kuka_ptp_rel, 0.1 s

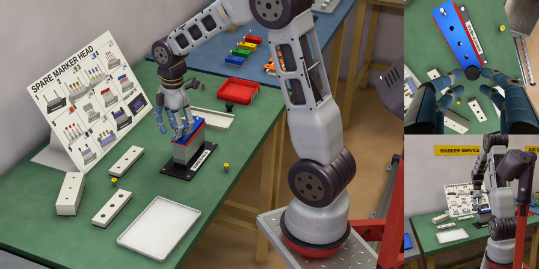R joints 61 14 116 0 50 -168, 513 -400 146, -1 0 -100, -29 96 0, 32, tips 18 -24 146, 18 24 147, -18 23 146, -18 -23 146. Torso joints 378. Base. Camera 1003 909 1078, -33 -76 -56, -91 41 0

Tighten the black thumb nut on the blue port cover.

GRIP(31.8)
